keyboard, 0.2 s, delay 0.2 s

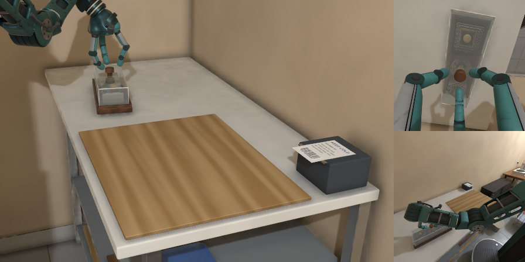R -264 420 1464, 9 100 1, -99 9 11, 47, tips 0 -33 152, 27 16 152, -28 16 152. Camera 541, 1 40 91, 100 -2 0

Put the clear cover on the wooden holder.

> r23 z14
